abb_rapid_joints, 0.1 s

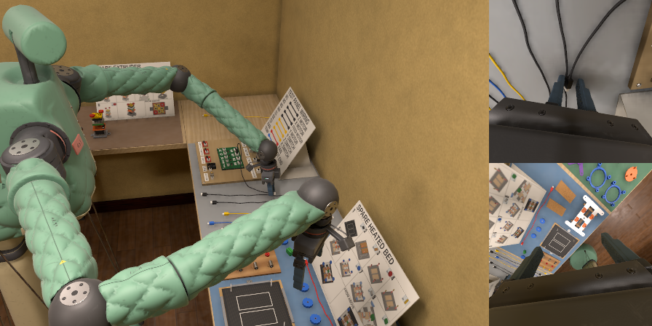R joints 98 75 -90 98 -87 97 -116, 728 -595 434, 0 0 -100, -65 -76 0, 110. L joints 74 39 -101 84 75 -60 -154, 860 223 18, 13 -6 -99, 42 91 0, 23. Torso joints 812. Base. Camera 423 -1307 1246, 17 81 -56, 98 -19 2
T_ROB_R: MoveAbsJ [98.2,74.8,-90.3,98.0,-87.1,96.8,-116.5], vmax, fine, tool0;
T_ROB_R: g_MoveTo 110.0;
T_ROB_L: MoveAbsJ [73.9,39.2,-101.4,84.3,74.5,-59.8,-154.1], vmax, fine, tool0;
T_ROB_L: g_MoveTo 22.7;
Set_torso [811.8];
Set_base [0.0,0.0,0.0];

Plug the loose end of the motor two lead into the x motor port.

T_ROB_R: MoveAbsJ [98.2,74.7,-90.3,97.8,-87.0,96.8,-116.6], vmax, fine, tool0;
T_ROB_L: MoveAbsJ [73.8,39.2,-101.4,84.3,74.4,-59.8,-154.1], vmax, fine, tool0;
T_ROB_L: g_MoveTo 0.0;
